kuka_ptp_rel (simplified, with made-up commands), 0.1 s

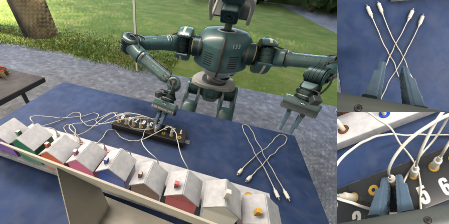R joints 99 46 -119 120 39 -71 100, 512 -207 55, 67 -13 -73, -18 -98 2, 11. L joints 118 69 -110 115 93 -73 26, 466 293 171, 34 -12 -93, -33 -94 0, 24. Torso joints 260. Base. Camera 1067 -26 597, -77 -19 -62, -29 96 7

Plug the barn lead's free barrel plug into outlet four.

R: PTP_REL {A1 0.01, A2 -0.05, A3 0.12, A4 0.23, A5 -0.52, A6 -0.33, A7 0.31}
R: GRIP(0.3)
L: PTP_REL {A1 0.02, A2 0.07, A3 0.00, A4 0.07, A5 -0.02, A6 0.00, A7 0.01}
